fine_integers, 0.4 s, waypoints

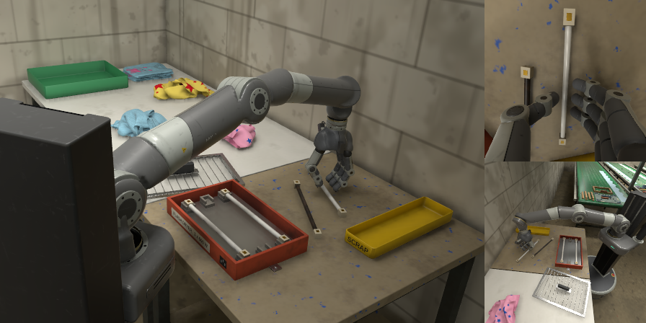R 754 -308 42, -2 3 -100, 52 -85 -3, 21, tips 0 -23 176, 30 21 178, 0 21 178, -30 21 178. Base. Camera -610 -473 751, 86 27 -44, 33 -94 5
75425,-30832,4152,-29941,-8481,114,2125,0,-2319,17557,3034,2132,17793,0,2136,17816,-3034,2136,17813,0,0,0

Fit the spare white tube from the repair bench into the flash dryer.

75423,-30811,1907,-29958,-8490,80,2181,0,-2371,17533,3034,2204,17808,0,2156,17818,-3034,2145,17808,8,0,1
